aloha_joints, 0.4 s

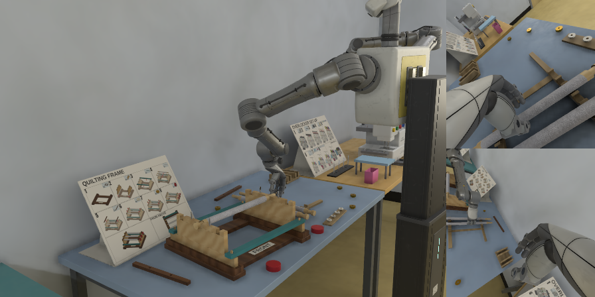R joints 63 106 -58 121 113 -49 -11, 533 -427 533, -1 0 -100, 77 64 0, 31, tips 15 27 134, 25 74 136, 6 74 136, -11 74 131. L joints 60 34 -99 92 68 -36 -12, 534 74 69, -1 27 -96, -2 96 27, 36, tips 14 -25 134, 25 -77 135, 7 -77 135, -11 -77 131. Torso joints 933. Base. Camera -686 1620 739, 69 -69 -22, -71 -71 -3
[1.043, 0.602, -1.733, 1.607, 1.181, -0.630, -0.211, 0.35, 0.014, -0.025, 0.134, 0.025, -0.077, 0.135, 0.007, -0.077, 0.135, -0.011, -0.077, 0.131, 1.104, 1.852, -1.017, 2.112, 1.973, -0.855, -0.184, 0.29, 0.015, 0.027, 0.134, 0.025, 0.074, 0.136, 0.006, 0.074, 0.136, -0.011, 0.074, 0.131, 0.933, 0.000, 0.000, 0.000]

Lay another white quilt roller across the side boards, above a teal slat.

[1.011, 0.568, -1.738, 1.537, 1.189, -0.598, -0.252, 0.35, 0.014, -0.024, 0.134, 0.025, -0.076, 0.135, 0.006, -0.076, 0.135, -0.011, -0.077, 0.131, 1.104, 1.851, -1.017, 2.112, 1.973, -0.855, -0.185, 0.30, 0.015, 0.027, 0.134, 0.025, 0.074, 0.136, 0.006, 0.074, 0.136, -0.011, 0.074, 0.131, 0.933, 0.000, 0.000, 0.000]
